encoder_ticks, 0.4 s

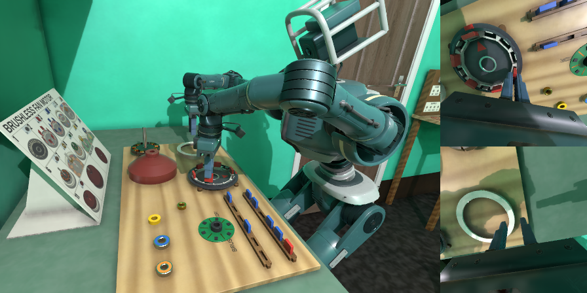R joints 98 74 -90 116 -85 95 -138, 387 -336 78, -1 1 -100, -1 -100 -1, 28. L joints 115 16 -113 101 -68 71 46, 416 23 68, 0 0 -100, 50 87 0, 6. Torso joints 267. Base. Camera 611 671 431, -31 -87 -38, -95 31 5
3161,2893,1019,3366,1086,3134,481,28,3358,2231,761,3192,1274,2860,2573,6,267,0,0,2048

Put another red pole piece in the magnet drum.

3161,2893,1019,3366,1087,3134,481,28,3354,2231,758,3192,1270,2856,2573,0,267,0,0,2048
